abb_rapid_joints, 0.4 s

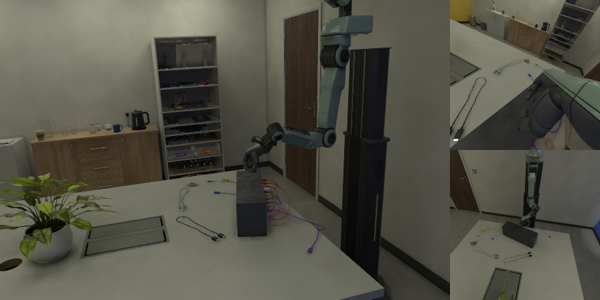R joints -19 4 107 -39 -98 98, 562 29 1020, 32 7 -95, 14 -99 -3, 11, tips 22 35 129, 23 78 131, 7 52 89, -13 48 80. Torso joints 841. Base. Camera 1032 1589 1574, -21 -94 -26, -97 24 -5
MoveAbsJ [-19.3,3.5,106.7,-38.5,-97.8,98.0], vmax, fine, tool0;
g_MoveTo 10.9;
Set_thumb [22.1,35.0,129.2];
Set_index [23.2,77.8,130.9];
Set_middle [7.5,52.2,89.2];
Set_ring [-13.3,48.3,79.7];
Set_torso [841.5];
Set_base [0.0,0.0,0.0];

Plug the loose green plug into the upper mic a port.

MoveAbsJ [-11.4,11.7,100.1,-32.6,-86.8,82.2], vmax, fine, tool0;
Set_thumb [22.1,34.7,129.3];
Set_index [23.2,78.1,130.0];
Set_middle [7.4,52.2,89.3];
Set_ring [-13.3,48.4,79.6];
